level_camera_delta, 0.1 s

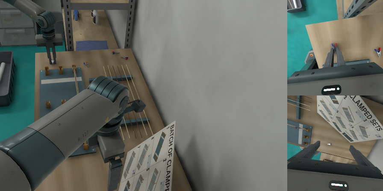R -25 614 357, 0 100 0, 41 0 -91, 128. L -398 905 1150, 1 100 0, 96 -1 28, 11. Base. Camera 917, 9 69 72, 99 -14 0

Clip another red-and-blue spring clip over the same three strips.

R500500500 L500502499500500500519 B500500500
